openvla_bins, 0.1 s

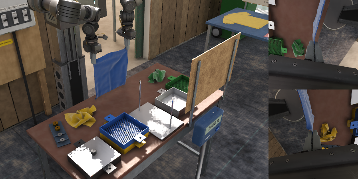R -236 -161 1631, -1 83 56, 72 39 -57, 2. L -45 -269 1795, -1 83 55, -72 -39 58, 2. Base. Camera 1049, 1 -83 -55

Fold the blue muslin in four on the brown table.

128 133 130 128 128 128 0 128 133 130 128 128 128 1 128 128 128
